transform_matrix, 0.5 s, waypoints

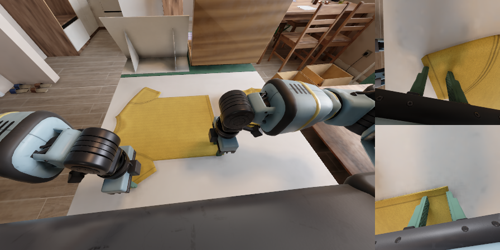R 396 -141 814, 0 0 -100, -100 1 0, 36. L 319 155 814, 0 0 -100, 100 -2 0, 36. Base. Head -6 54. Camera 204 -7 1244, 58 -6 -81, -10 -100 0
right matrix: -0.015 -1.000 -0.002 0.396 -1.000 0.015 0.002 -0.141 -0.002 0.002 -1.000 0.814; gripper: 0.036
left matrix: 0.017 1.000 -0.001 0.319 1.000 -0.017 -0.004 0.155 -0.004 -0.001 -1.000 0.814; gripper: 0.036
base: 0.000 0.000 0.000
head: -0.099 0.948

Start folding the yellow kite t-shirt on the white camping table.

right matrix: -0.015 -1.000 -0.008 0.400 -1.000 0.015 0.001 -0.141 -0.001 0.008 -1.000 0.810; gripper: 0.021
left matrix: 0.017 1.000 -0.002 0.323 1.000 -0.017 -0.004 0.155 -0.004 -0.002 -1.000 0.812; gripper: 0.021
base: -0.001 0.000 0.000
